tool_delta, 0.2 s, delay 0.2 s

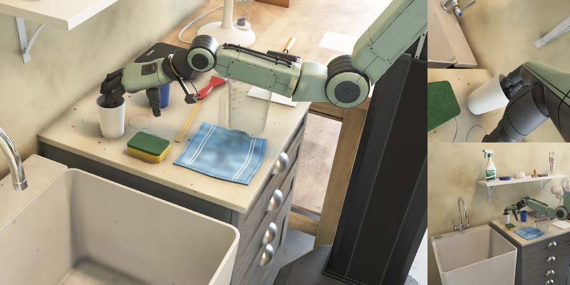R -179 789 1179, -28 91 30, -96 -26 -12, 108, tips 19 -13 147, 27 125 149, 5 103 150, -16 132 143. Camera 867, 3 60 80, 100 -5 0

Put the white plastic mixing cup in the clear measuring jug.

R500500500500500500493t500500500i500500500m499484503r500500500
